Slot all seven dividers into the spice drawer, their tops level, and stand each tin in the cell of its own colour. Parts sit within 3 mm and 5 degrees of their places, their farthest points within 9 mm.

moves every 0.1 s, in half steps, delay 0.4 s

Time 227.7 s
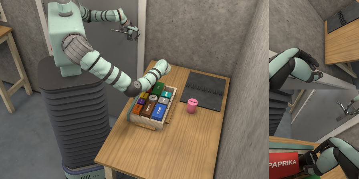C542 R526760556500600500461500592023t514515605i512563606m505538553e495704479 L499725627500600500403500476014t513474605i518448606m503448605e419701664

hold
hold
R497496496
hold
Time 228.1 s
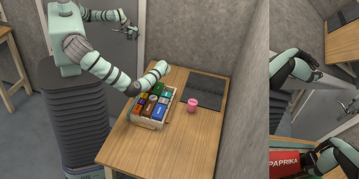C542 R526761556500600500461500592023t512514604i513563605m505538553e494704480 L499725627500600500403500476014t513474605i518448606m503448605e419701664

hold
hold
R498500498
R497502496t501511498i500490498
Rt500504500i500497500
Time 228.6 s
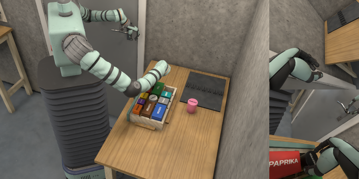C542 R526761556500600500461500592023t512514604i513562605m505538553e494704479 L499725627500600500403500476014t513474605i518448606m503448605e419701664

R498496498t500499500i500501500
Rt500499500i501501500
R498492498t500498500i500502500
R498472500t500498500i500502500
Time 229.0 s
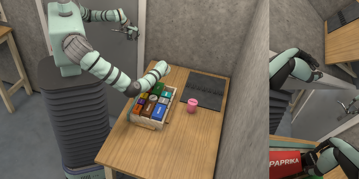C542 R526762556500600500461500592024t512514604i513563605m505538553e494705479 L499725627500600500403500476014t513474605i518448606m503448605e419701664

R504454497t500497500i500502500
R529454479500506500500t500493500i500508500m500499503
R554462459500514500500t501488500i500513500m500500505
R573478446500538500500t501487500i500514500m500500505
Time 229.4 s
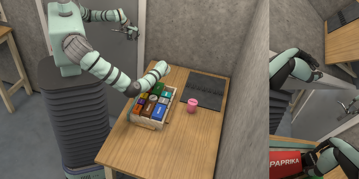C542 R526761556500600500461500592027t512512605i513565605m505538553e494704479 L499725627500600500403500476014t513474605i518448606m503448605e419701664

R583490438500562500500i500510500m500500505
R585496436500574500500m500499504
R585498436500580500500m500499504
R585498438502584498500
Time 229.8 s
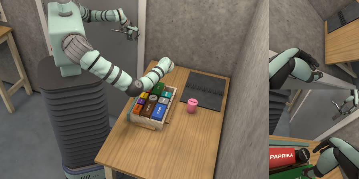C542 R533752552500600500465500594036t512506605i513572605m505537555e497700476 L499725627500600500403500476014t513474605i518448606m503448605e419701664

R585498438500584498500e495500483
R585498438500584498500e499498494
R585498438500584498500
R584502440500576498500
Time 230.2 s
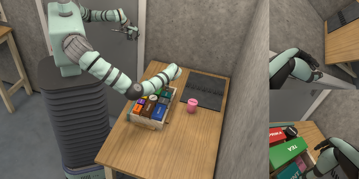C542 R549752540499600499511501599050t513497605i513582605m505537560e496698467 L499725627500600500403500476014t513474605i518448606m503448605e419701664

R580508443500564498500
R560514456497540496500
R536520474497518496500
R516514487
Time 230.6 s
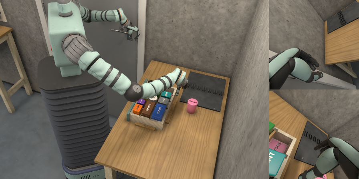C542 R571751524499600500574501568050t513497605i513582605m505536562e496696465 L499725627500600500403500476014t513474605i518448606m503448605e419701664

R503502495500502498500
hold
hold
hold
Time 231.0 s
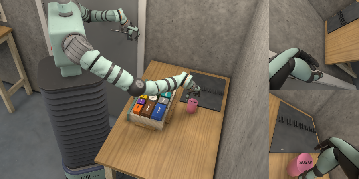C542 R585755514500600500591500541050t513497605i513582605m505536562e500695472 L499725627500600500403500476014t513474605i518448606m503448605e419702664

hold
R498498500
R496498501
hold
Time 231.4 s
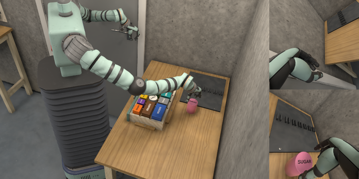C542 R586756514500600500592500540050t513497605i513582605m505536562e500695473 L499725627500600500403500476014t513474605i518448606m503448605e419702664

hold
hold
R498512500
R498528500t500503500i500497500
R498532500t500505500i500495500
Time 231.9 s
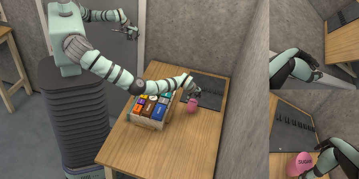C542 R585756514500600500592500540050t513497605i513582605m505536562e500695473 L499725627500600500403500476014t513474605i518448606m503448605e419702664

R498528498
R498516498t500501500i500499500
Rt500505500i500495500m500500499
Rt500501500i500499500m499500500
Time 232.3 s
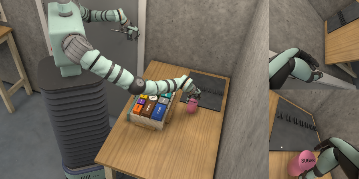C542 R585759514500600500592500540050t513497605i513582605m505536562e500696475 L499725627500600500403500476014t513474605i518448606m503448605e419702664

Rt500504500i500496500m500500499
Rt500501500i500499500m500500501
Rt500503500i500496500
Rt500503500i500496500
Rt500499500i500496500
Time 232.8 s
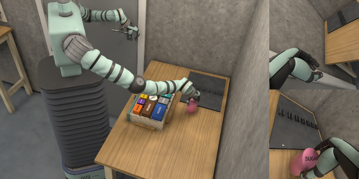C542 R586764514500600500592500540040t513503605i513575606m505536562e500697478 L499725627500600500403500476014t513474605i518448606m503448605e419702664

Rt499500500i500499500
Rt500506500i500494500m500500499
Rt500512500i500489500m500500497
Rt501514499i501486499
Rm500500497
Rt501515499i501486498m500500497
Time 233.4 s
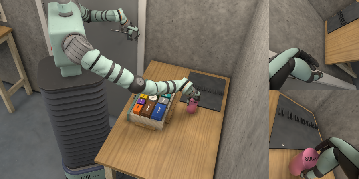C542 R586764514500600500592500540038t513504605i513572605m505536563e500697478 L499725627500600500403500476014t513474605i518448606m503448605e419702664

hold
Rm500500497
R498492500
R496476501
R496454499i501487499m500500498
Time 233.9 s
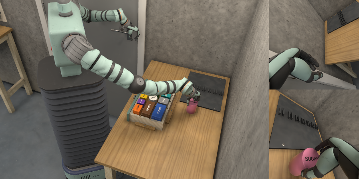C542 R586764514500600500592500540035t513506604i513570605m505537558e500697478 L499725627500600500403500476014t513474605i518448606m503448605e419702664

R498434498
R496418501
R485416510m500501498
R470426525
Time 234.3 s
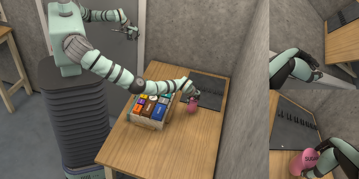C542 R586761514500600500592500540035t513506605i513570605m505537556e500697477 L499725627500600500403500476014t513474605i518448606m503448605e419702664

R448448545
R432472559
R423490567
R422496569
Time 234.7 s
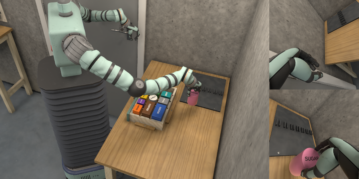C542 R584746515501600500592500540035t513506605i513570605m505537554e500693469 L499725627500600500403500476014t513474605i518448606m503448605e419702664

R421500567e492520511
R427500564
R441498550
R457496535
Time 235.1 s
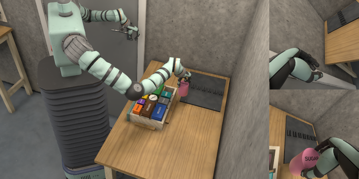C542 R569740529501600500592499540036t513506605i513570605m505538553e497695465 L499725627500600500403500476014t513474605i518448606m503448605e419702664

R476498518
hold
hold
R500496498
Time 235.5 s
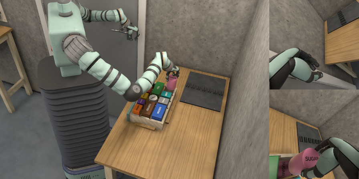C542 R556740541501600500592499540036t513506605i513570605m505538553e495700468 L499725627500600500403500476014t513474605i518448606m503448605e419702664

hold
hold
R500504498
R500514498500500502500
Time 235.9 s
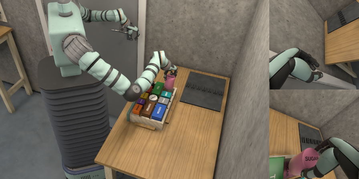C542 R553740543500600500592500540036t513506605i513570605m505538553e495701469 L499725627500600500403500476014t513474605i518448606m503448605e419702664

R500522500
R500530500502500502500
R500538498
R498542498
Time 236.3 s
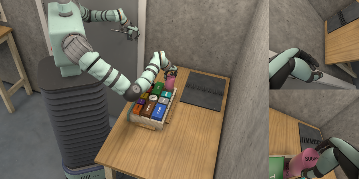C542 R554741543500600500592500540036t513506605i513570605m505538553e495701469 L499725627500600500403500476014t513474605i518448606m503448605e419702664

R498544498500500500500
R498546498
R498540500
R498530500
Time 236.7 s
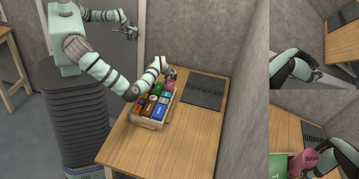C542 R554748543499600501592501540036t513506605i513570605m505538553e493703470 L499725627500600500403500476014t513474605i518448606m503448605e419702664

R498516498
hold
hold
Rt500514499
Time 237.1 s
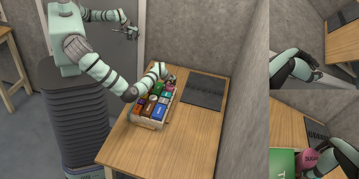C542 R554760543498600501592501540036t513506605i513570605m505538553e491707473 L499725627500600500403500476014t513474605i518448606m503448605e419702664

hold
hold
hold
R500496498
hold
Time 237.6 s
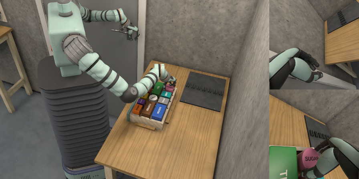C542 R554761543498600501592501540036t513506604i513570605m505538553e490707473 L499725627500600500403500476014t513474605i518448606m503448605e419702664

hold
hold
R498498498502500500500
R498502498t501511500i501490500
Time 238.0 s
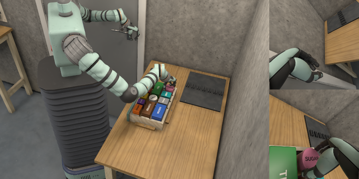C542 R554761543498600501592501540036t512506604i513570605m505538553e490707473 L499725627500600500403500476014t513474605i518448606m503448605e419702664

R498500498502500502500t500504500i500496500
Rt500499500i500501500
Rt500499500i500501500
R500492498t500498500i500502500
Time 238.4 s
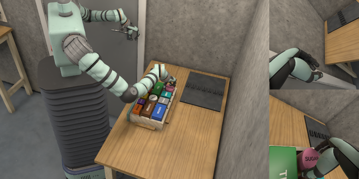C542 R554762543498600501592501540036t512506604i513570605m505538553e490707473 L499725627500600500403500476014t513474605i518448606m503448605e419702664

R498476498498500498500t500498500i500502500
R498458498t500495500i500506500m500500501
R496436499498500498500t500497500m500499505
R491420497m500500505e518472485
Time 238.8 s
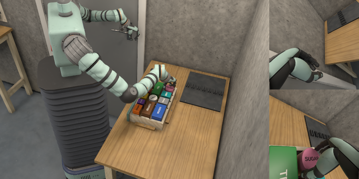C542 R554762543498600502592501540039t512504604i513572605m505538553e490708473 L499725627500600500403500476014t513474605i518448606m503448605e419702664

R477420494t501495500i500507500m500500505
R462428490t501490499i500511499m500500505
R458454488t501490499
R462478490
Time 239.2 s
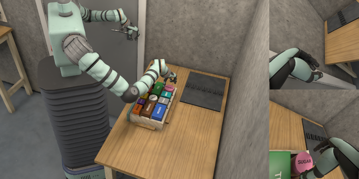C542 R554751543499600501592501540045t512500604i513577606m505537556e492705471 L499725627500600500403500476014t513474605i518448606m503448605e419702664

R477492494i500502499
Rm500500501
hold
hold
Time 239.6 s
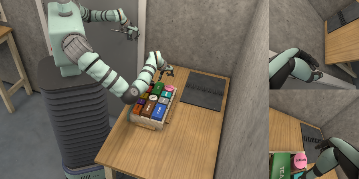C542 R546739541499600501592500540059t513491604i513587605m505537561e492702465 L499725627500600500403500476014t513474605i518448606m503448605e419701664

Lt499502500i500498500m500498500
Lt499507500i500492500m500492500
Lt500513500i500487500m500487500
Lt500517500i500483500m500485501
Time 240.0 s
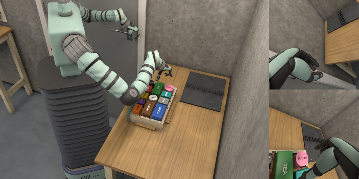C542 R544738541499600501592501540059t513489603i513585605m505537562e491702464 L499725627500600500403500476014t513474605i518448606m503448605e419701664

Lt500518500i500482500m500483501
Lt500519500i500482500m500481500
Lt500519499i500485500m500480500
R498496498 Lt500515498i499489499m500484499
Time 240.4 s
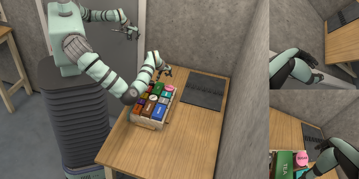C542 R544738541499600501592501540059t513489603i513585605m505537562e491702464 L499725627500600500403500476031t513482605i518439606m503439605e419701664

Li500492498
hold
hold
hold
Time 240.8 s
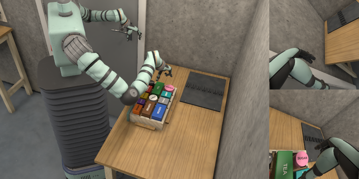C542 R544738541499600501592501540059t513489603i513585605m505537562e491702464 L499725627500600500403500476075t513505605i518417606m503416606e419701664

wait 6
L496498501
hold
L496496499
hold
hold
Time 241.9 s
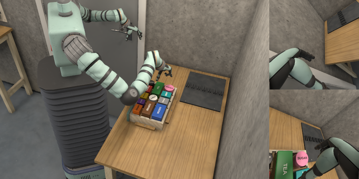C542 R544738541499600501592501540059t513489603i513585605m505537562e491702464 L499725627500600500403500476081t512510603i518414605m503410605e419701664

hold
hold
hold
hold
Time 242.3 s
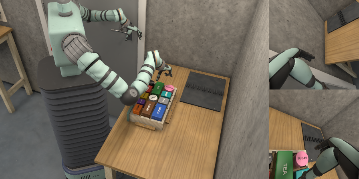C542 R544738541499600501592501540059t513489603i513585605m505537562e491702464 L499725627500600500403500476081t512510603i518414605m503410605e418701664

hold
hold
hold
hold
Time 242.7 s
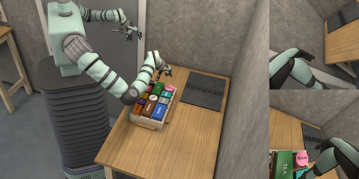C542 R544738541499600501592501540059t513489603i513585605m505537562e491702464 L499725627500600500403500476081t512510603i518414605m503410605e418701664

hold
hold
hold
hold
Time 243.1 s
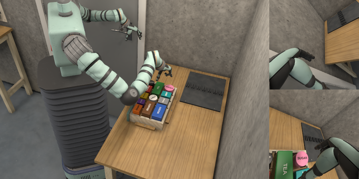C542 R544738541499600501592501540059t513489603i513585605m505537562e491702464 L499725627500600500403500476081t512510603i518414605m503410605e418701664

done
